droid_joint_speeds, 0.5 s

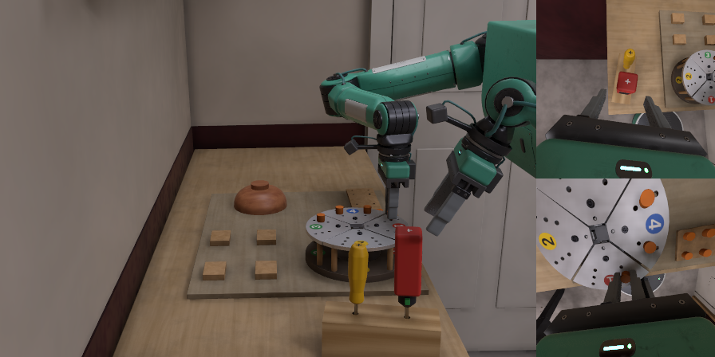R joints 76 15 -88 116 -104 94 -76, 404 39 110, 0 1 -100, -6 -100 -1, 17. L joints 123 99 -111 136 83 -75 24, 435 415 252, 47 -12 -87, -25 -97 0, 70. Torso joints 692. Base. Camera 743 1322 635, -5 -95 -32, -100 6 -2

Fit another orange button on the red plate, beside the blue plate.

[-0.01, 0.01, -0.01, 0.00, -0.01, -0.01, -0.02, 1.00, 0.00, 0.00, 0.00, 0.00, 0.00, 0.00, 0.00, 0.36, 0.000, 0.000, 0.000, 0.000]
